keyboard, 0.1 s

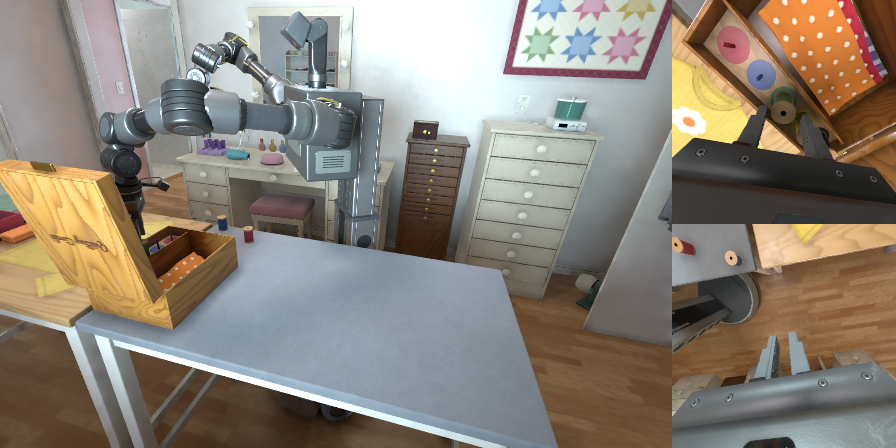R -516 258 1366, 0 100 -1, -98 0 20, 15. L -533 438 824, 0 100 0, 35 0 -94, 46. Base. Camera 590, 1 42 91, 100 -3 0

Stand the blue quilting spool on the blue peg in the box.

L> d1 r3 w3 e1
